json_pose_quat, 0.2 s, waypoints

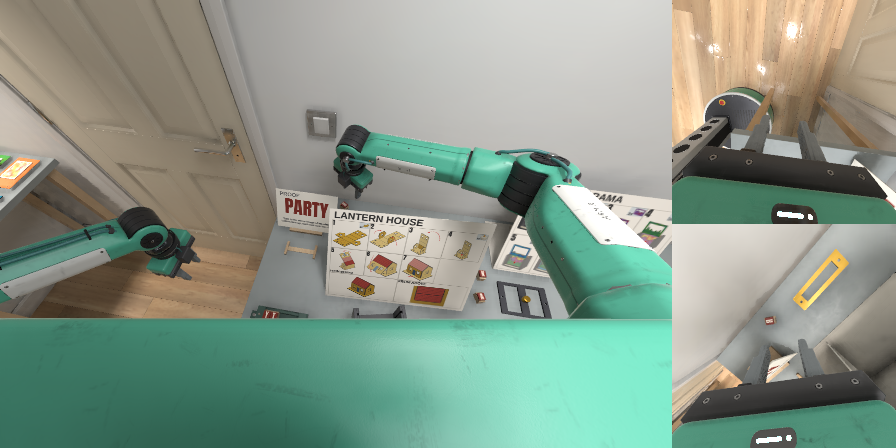R 643 -48 183, 16 -3 -99, -71 -70 -9, 42. L 398 403 143, -1 0 -100, 98 -18 -1, 42. Base. Head 0 58. Camera 125 2 813, 53 0 -85, 0 -100 0
{"right": {"position": [0.643, -0.048, 0.183], "rotation": [0.015, -0.918, 0.388, -0.080], "gripper": 0.042}, "left": {"position": [0.398, 0.403, 0.143], "rotation": [0.003, -0.768, -0.641, 0.002], "gripper": 0.042}, "base": [0.000, 0.000, 0.000], "head": [0.001, 1.012]}

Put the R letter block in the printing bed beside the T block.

{"right": {"position": [0.680, -0.036, 0.143], "rotation": [0.018, -0.918, 0.387, -0.084]}, "left": {"position": [0.397, 0.403, 0.143]}}
